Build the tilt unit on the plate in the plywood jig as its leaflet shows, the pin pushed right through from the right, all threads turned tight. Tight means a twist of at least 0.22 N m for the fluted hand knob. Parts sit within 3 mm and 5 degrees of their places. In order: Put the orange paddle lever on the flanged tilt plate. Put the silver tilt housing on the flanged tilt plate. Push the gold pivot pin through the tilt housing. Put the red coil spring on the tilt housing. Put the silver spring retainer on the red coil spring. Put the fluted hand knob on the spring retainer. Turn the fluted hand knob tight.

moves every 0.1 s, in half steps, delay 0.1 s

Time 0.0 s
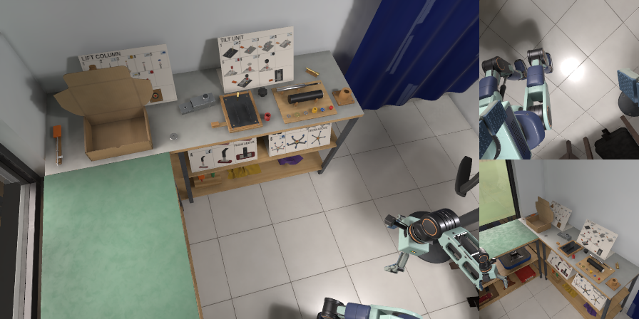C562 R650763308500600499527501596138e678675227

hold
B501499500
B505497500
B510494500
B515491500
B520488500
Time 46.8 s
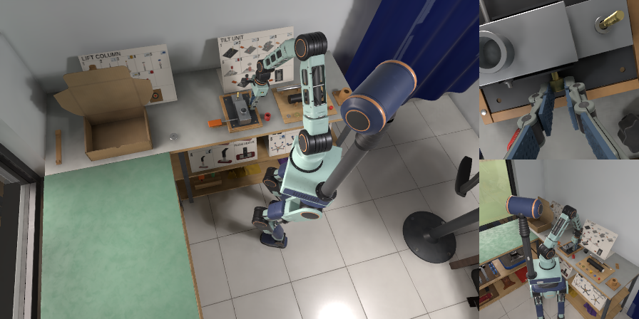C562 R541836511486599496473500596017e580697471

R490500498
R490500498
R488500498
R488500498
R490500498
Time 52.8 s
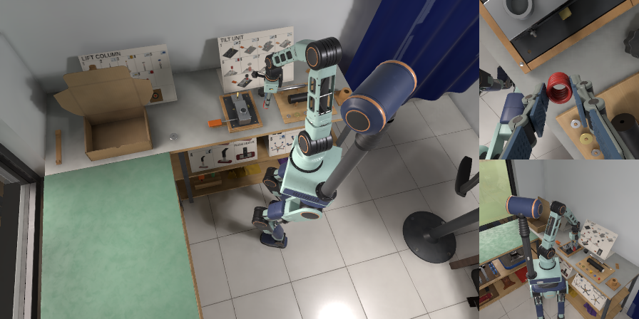C562 R554813503500600500507500600032e583683448

R416496553502526499500
R418496552503526501500
R420498551501526502500
R420498551501526502500
R424500547503524501500
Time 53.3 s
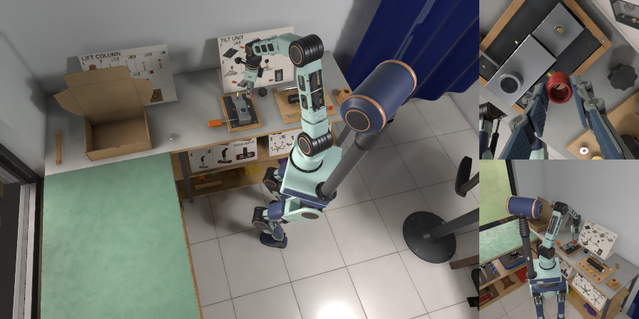C562 R532812517501600499531500595032e570692459

R445504534503518501500
R467506520501510502500
R484504509501504502500
hold
hold
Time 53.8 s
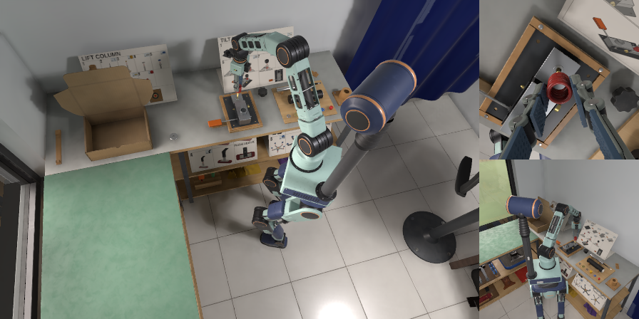C562 R521813524501600500542500591032e564697463

R503498501
hold
hold
hold
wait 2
R500510500
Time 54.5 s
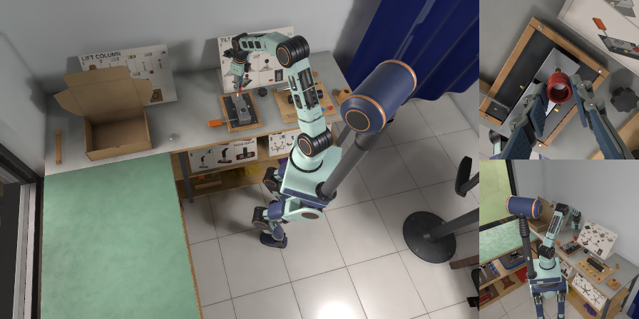C562 R521813524501600500542500591032e564697463

R498520501499500498500
R498534501
R498542501499500498500
R500546500
R500542500
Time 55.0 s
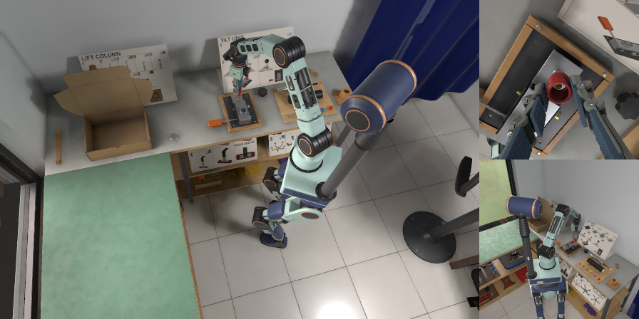C562 R521823524502600499542500591032e561701466

R500532500
R500518500
R500510500
R500506500
R500504500
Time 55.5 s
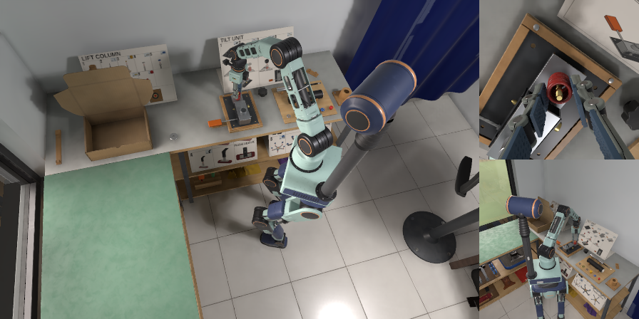C562 R521828524502600500542500591032e560703468

hold
hold
R501498497501500502500
hold
hold
hold
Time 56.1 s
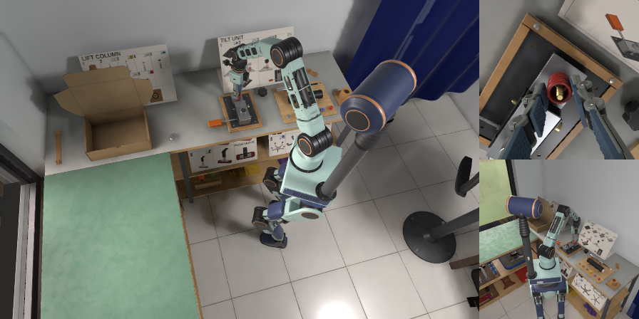C562 R521828523501600500542500591032e560703468

hold
hold
R500500500500500500514
hold
hold
hold
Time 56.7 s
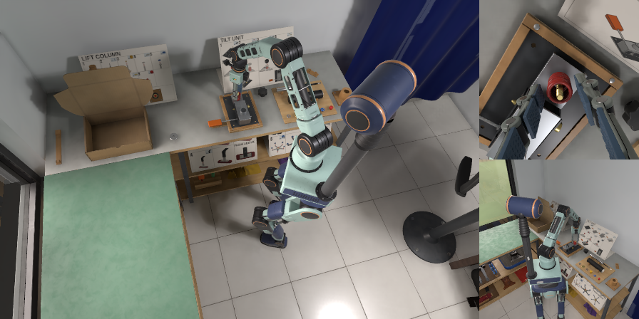C562 R521828524501600500542500591046e560703468

R499486498
R497462497500502500500
R483446486500506500500
R455442467501512502500
R432456448500518500504
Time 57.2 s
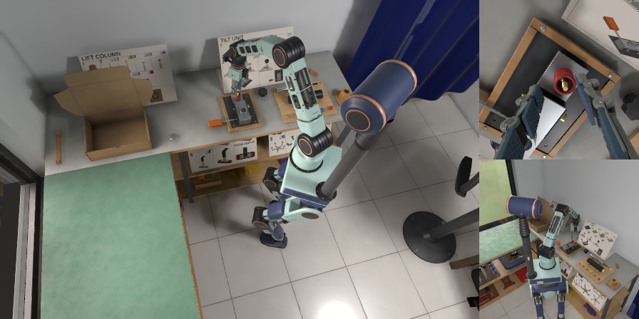C562 R516818520500600500546500589046e561698462

R420480440500522500500
R412496437500524500505
R412500435500524500500
R412500435500522500500
R414502435499522503500
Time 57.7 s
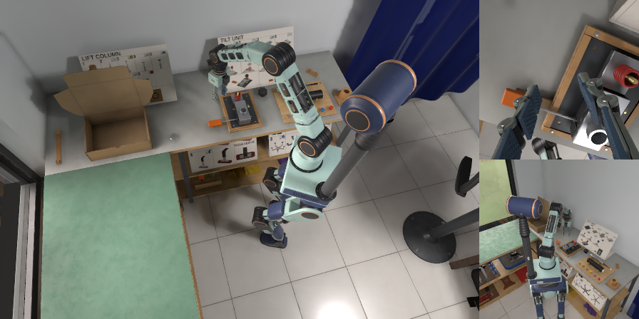C562 R494815503501600501564499577052e549700453

R414500435499524503504
R414500435501524502500
R412500435501524502500
R414500435498524501500
R414500436499522503504
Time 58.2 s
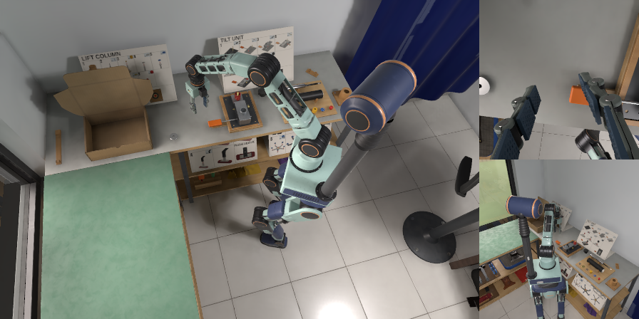C562 R470815485501600500580499560056e537706444

R414502435501522502500
R414504436501524502500
R415508438499524503500
R423524441499520503504
R433546450501518502500
